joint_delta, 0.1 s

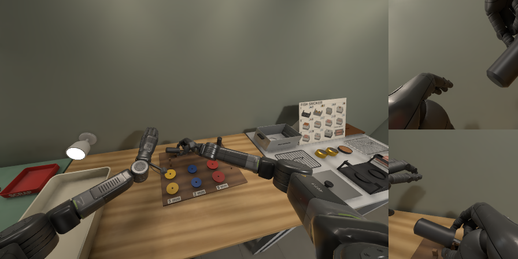R joints 55 36 -74 82 29 -18 84, 612 -72 106, 23 68 -70, 97 -7 24, 18, tips 15 24 124, 16 69 125, 7 45 63, -10 43 56, -22 42 51. L joints 55 25 -78 81 136 45 -107, 667 66 170, 87 14 -47, -46 53 -71, 96, tips 15 12 123, 21 -106 124, 4 -106 125, -13 -107 122, -28 -104 102. Torso joints 359. Base. Head -15 36. Camera 81 -23 646, 78 -21 -59, -26 -97 0

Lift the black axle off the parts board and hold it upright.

R511525497510547539507485t502528491i503473490m500500500r500500500l500500500 B500500500
